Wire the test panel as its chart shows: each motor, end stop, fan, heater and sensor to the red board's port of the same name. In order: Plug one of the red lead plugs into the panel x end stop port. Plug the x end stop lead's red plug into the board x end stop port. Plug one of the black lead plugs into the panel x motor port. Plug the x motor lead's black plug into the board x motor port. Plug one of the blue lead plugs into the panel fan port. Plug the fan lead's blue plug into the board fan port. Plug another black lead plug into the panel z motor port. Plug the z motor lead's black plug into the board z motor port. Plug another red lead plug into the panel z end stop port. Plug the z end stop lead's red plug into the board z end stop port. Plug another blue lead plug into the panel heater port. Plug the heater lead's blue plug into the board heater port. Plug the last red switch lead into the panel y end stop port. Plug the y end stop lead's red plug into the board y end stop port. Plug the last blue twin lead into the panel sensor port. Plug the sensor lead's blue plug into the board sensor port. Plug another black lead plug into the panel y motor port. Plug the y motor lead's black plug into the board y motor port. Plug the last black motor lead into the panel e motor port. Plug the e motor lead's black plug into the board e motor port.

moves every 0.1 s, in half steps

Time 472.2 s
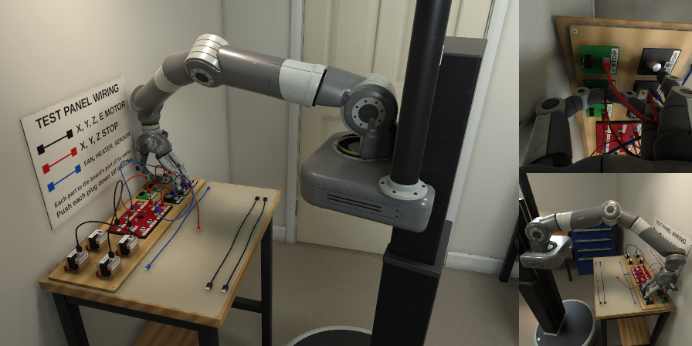C527 R409666562502600491596495473001t500486659i530595676m500511662r470595676e468553503

R503498499
hold
hold
R502502501t500518487i500502499m500471478r500503498
Rt500510492i500513493m500483487r500514492
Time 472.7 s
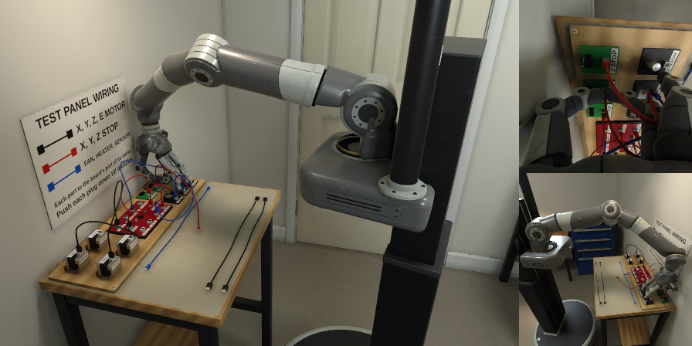C527 R410666562503600492596495473001t500486659i530596675m500511662r470596676e468553503

Rt500500497i500519490m500498496r500522487
R504502502t500497498i500523486m500504498r500521487
R503498504t500497499i500518487r500516489
R504490506m500505500r500510492
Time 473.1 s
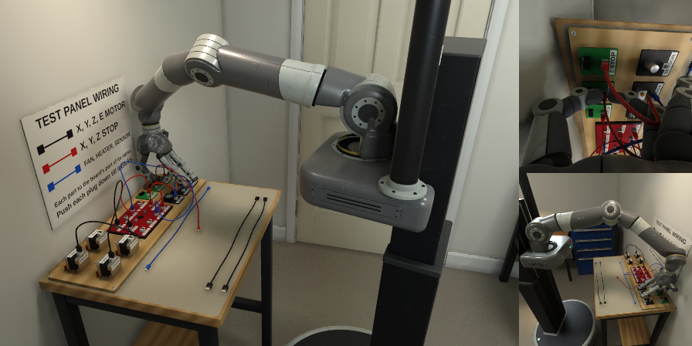C527 R410666563503600492596495473007t500484658i530621660m500514660r470620661e468553503

R503472508m500502500
R503454508i500504496
R504426505t500498500
R511408501i500504496
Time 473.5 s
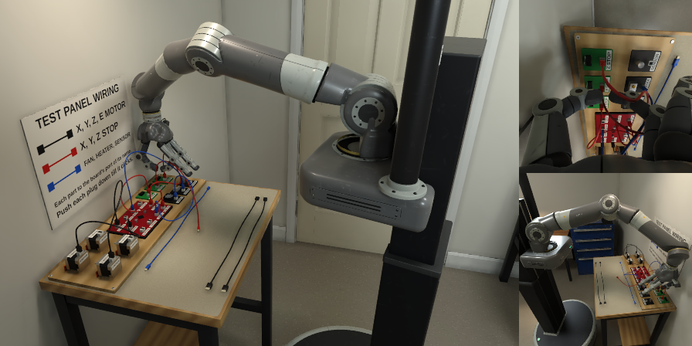C527 R411657564502600492596495472008t500483658i530622660m500515660r470624657e469547503

R520400497498498499500i500505496e522428493
R527404491496498498500t500500501
R544424475492496498500t500501500i500503497
R564444459488492498500
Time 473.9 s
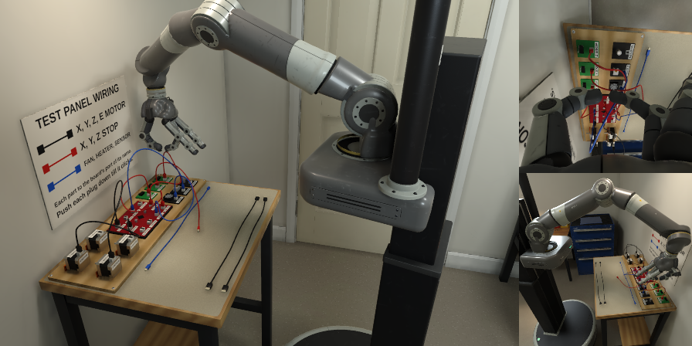C527 R420636560503599488597494475009t500483658i530625656m500515660r470624657e475530499

R575460446488490498500
R581468443486490497500
R580474440486490497500
R579476442486490497500
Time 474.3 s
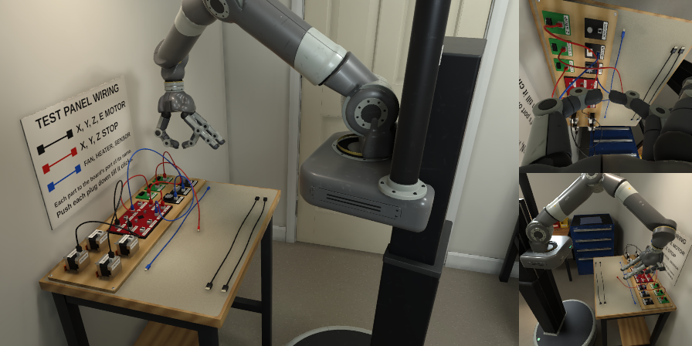C527 R437629548504598480598492483009t500483658i530625656m500515660r470624657e483515492

R574486435484490496500
R569498427483490498500
R555518420485490499500
R542534414486488497500
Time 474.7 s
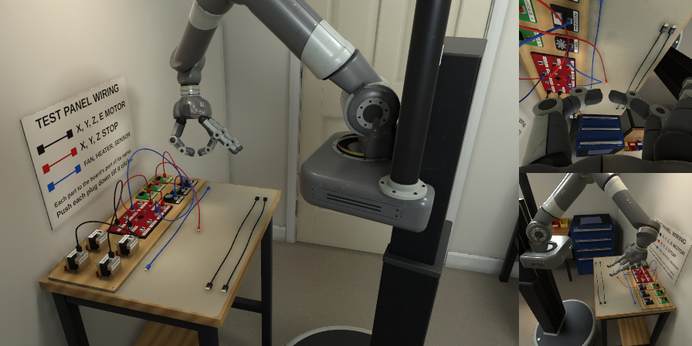C527 R450630531506595470599491491009t500483658i530625656m500515660r470624657e490505487

R536542413484488496500
R535542415484490496500
R536542417485490499500
R534544416487490500500
